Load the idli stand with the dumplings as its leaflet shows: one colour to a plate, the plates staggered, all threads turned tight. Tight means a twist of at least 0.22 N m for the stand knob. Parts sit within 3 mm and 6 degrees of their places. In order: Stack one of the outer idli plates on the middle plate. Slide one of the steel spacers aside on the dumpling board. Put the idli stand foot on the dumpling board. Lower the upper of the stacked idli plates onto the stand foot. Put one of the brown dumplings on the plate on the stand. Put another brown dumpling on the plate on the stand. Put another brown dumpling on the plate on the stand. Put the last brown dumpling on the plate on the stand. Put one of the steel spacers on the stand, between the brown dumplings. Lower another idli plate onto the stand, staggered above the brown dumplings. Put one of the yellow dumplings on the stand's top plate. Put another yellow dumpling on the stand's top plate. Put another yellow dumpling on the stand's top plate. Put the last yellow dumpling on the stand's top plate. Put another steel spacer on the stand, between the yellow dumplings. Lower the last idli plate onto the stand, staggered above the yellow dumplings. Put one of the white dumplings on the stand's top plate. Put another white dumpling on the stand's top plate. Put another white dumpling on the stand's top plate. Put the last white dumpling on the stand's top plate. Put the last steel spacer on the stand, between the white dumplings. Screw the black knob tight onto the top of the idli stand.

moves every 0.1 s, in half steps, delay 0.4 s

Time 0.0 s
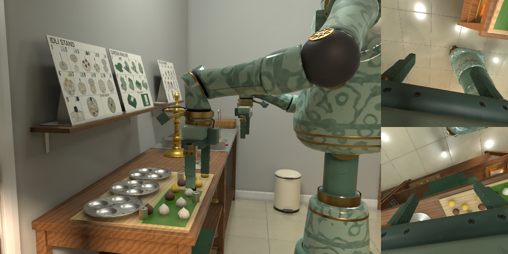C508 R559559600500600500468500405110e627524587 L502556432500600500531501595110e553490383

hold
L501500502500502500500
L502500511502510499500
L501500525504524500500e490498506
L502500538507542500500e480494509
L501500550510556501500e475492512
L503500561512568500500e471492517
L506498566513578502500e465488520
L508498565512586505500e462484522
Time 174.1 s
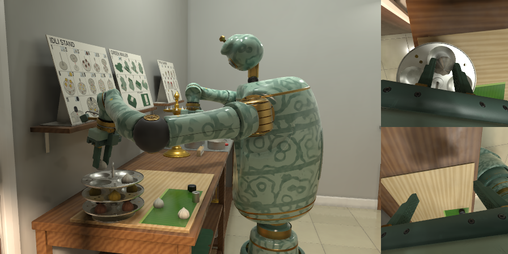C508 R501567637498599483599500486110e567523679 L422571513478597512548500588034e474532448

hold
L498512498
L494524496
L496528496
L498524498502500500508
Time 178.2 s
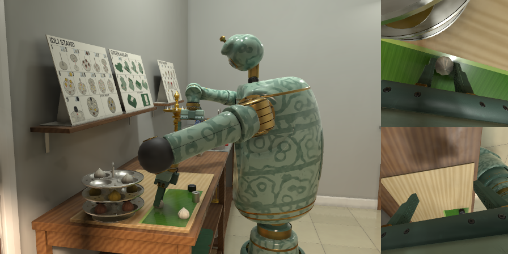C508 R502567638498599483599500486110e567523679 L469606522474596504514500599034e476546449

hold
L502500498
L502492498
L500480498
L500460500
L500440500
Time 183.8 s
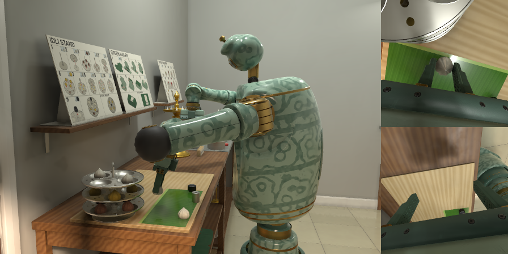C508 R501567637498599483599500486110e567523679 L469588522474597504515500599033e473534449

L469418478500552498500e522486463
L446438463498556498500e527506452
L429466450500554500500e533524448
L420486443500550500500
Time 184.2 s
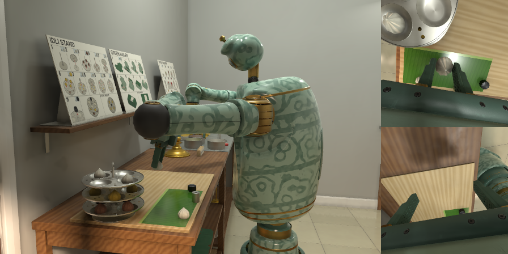C508 R502567638497599483599500486110e567523679 L468566522475596509534500594033e475521445

L418498441500546500500
L416500441500546502500
L418502439500544502500
L420506439500546502500
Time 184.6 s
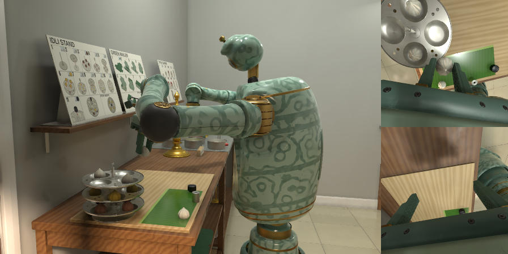C508 R502567637497599483599500486110e567523679 L454558512482597518567499574033e481525436

L428526446498550502500
L443550458498550502500
L466562476500538500500
L487560491500522500500
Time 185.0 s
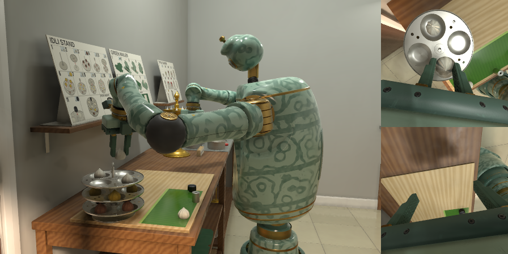C508 R502567637497599483599500486110e567523679 L437558500488597523588499547033e483530432

L498538498
hold
hold
hold
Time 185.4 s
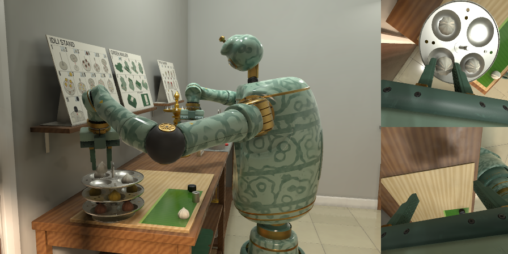C508 R501567637498599483599500486110e567523679 L429569494496597526598499521033e483537434

hold
L498512498
L496524498
L498528498
L500524498500500500508
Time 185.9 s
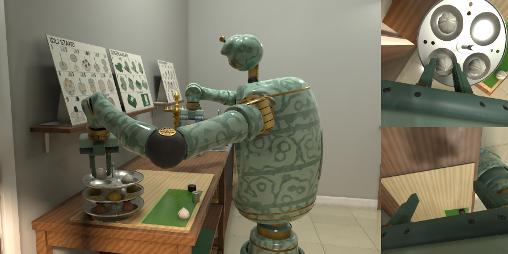C508 R501567637498599483599500486110e567523679 L429571494495597525598500521033e483538434

hold
L502504500
hold
L500496500
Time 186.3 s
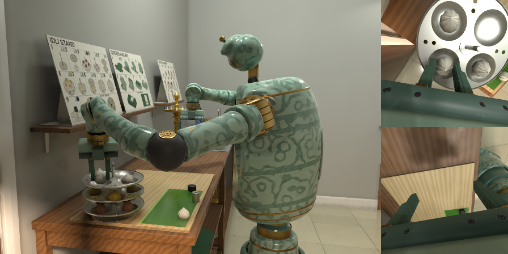C508 R501567637498599483599500486110e567523679 L428576493495597525598499521033e484540434

L500472500
L504450500500504502500
L524444502500524502500
L548452505500544500503
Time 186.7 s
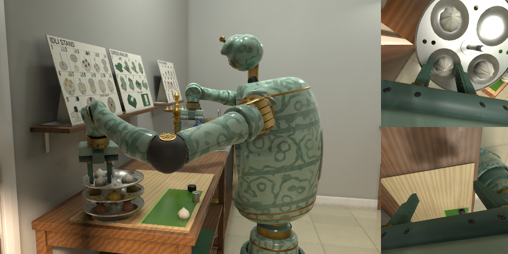C508 R501567637498599483599500486110e567523679 L428577493495597525598500521041e484541434

L575470507500550500500
L593488510500548500500
L605504509500550498500
L605514509500554498500
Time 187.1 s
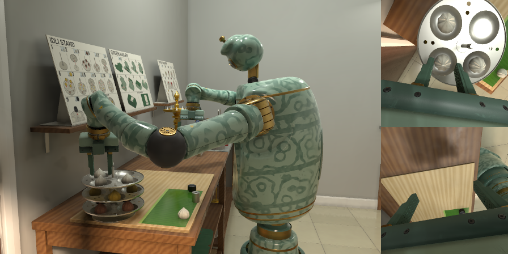C508 R501567638498599483599500486110e567523679 L431568494497597526600501510041e484536433

L603528509500556498500e523518483
L599538510500554498500e521524487
L595548508500552498500
L591554508500550498500
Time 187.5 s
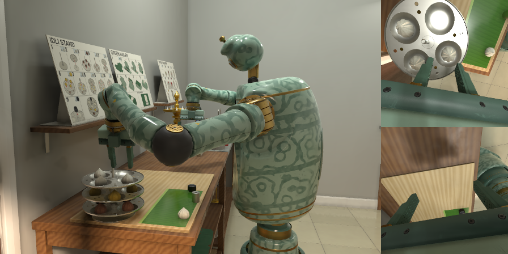C508 R502567637498599483599500486110e567523679 L450566496506597525596501473044e489536427

L587560507500550498500
L583564507500548498503
L581566507500546498500
L574566505500544500500
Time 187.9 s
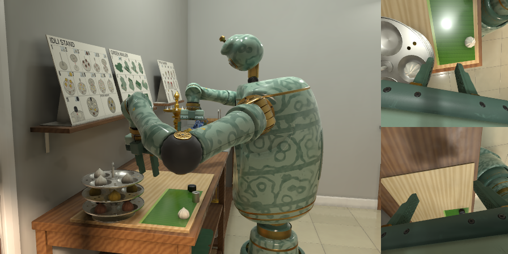C508 R502567637498599483599500486110e567523679 L470575498515597520579501439044e494541424

L552562503500540500500
L530554502502532500500
L512532501500518500500
L506510500500506500500
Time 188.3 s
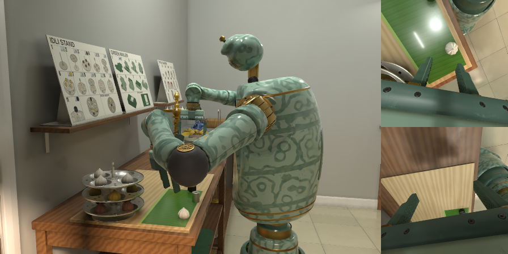C508 R502567637498599483599500486110e567523679 L487588499521597513554500416047e497549424

hold
hold
L500518502
L500536504
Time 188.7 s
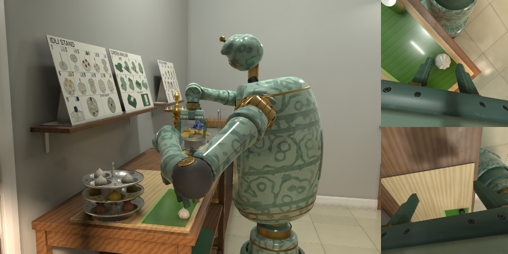C508 R501567637498599483599500486110e567523679 L493598500524597509537500407047e498553425

L500540502
L500534500500500500487
L500522500
hold
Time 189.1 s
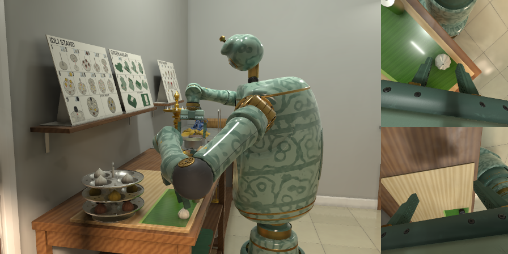C508 R502567637498599483599500486110e567523679 L493600500524597509537500407047e499555426

hold
hold
hold
hold
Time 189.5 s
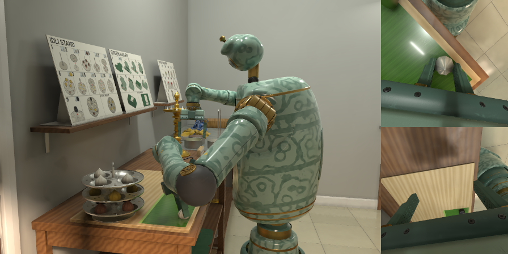C508 R502567638497599483599500486110e567523679 L493606500524597510537500407035e500558426

hold
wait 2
L502498498
L502490498
L500480500
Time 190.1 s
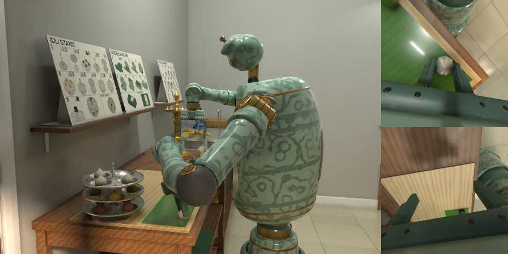C508 R502567638498599483599500486110e567523679 L493606500524597510537500407035e500558426

L500462500500498500500e490486501
L496444502500492500500e486476499
L483428509500478500500e476466502
L463420516500462500500
L445424524500458500500
